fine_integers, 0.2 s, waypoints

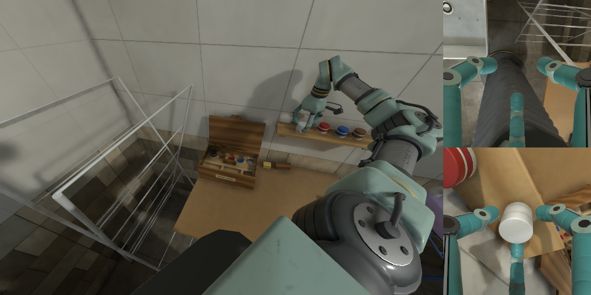R 310 -705 338, 6 -8 -99, 42 91 -5, 50, tips 0 -33 146, 29 17 147, -29 16 146. L 332 298 516, 26 0 -97, 91 -34 24, 55, tips 0 35 147, 30 -18 147, -31 -18 147. Base. Head -38 42. Camera 90 -53 719, 58 -46 -67, -61 -79 0
31044,-70536,33823,6482,29906,-1066,4995,0,-3283,14616,2867,1657,14669,-2864,1634,14640,33154,29786,51560,24383,17062,3199,5461,0,3522,14672,3021,-1808,14653,-3066,-1788,14668,0,0,0,-6618,7346

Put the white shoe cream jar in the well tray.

31054,-70539,33842,6476,29902,-1070,4242,0,-2897,14616,2425,1363,14668,-2477,1442,14641,33162,29780,51558,24369,17056,3182,5499,0,3530,14670,3001,-1806,14654,-3097,-1807,14661,3,1,2,-6609,7344
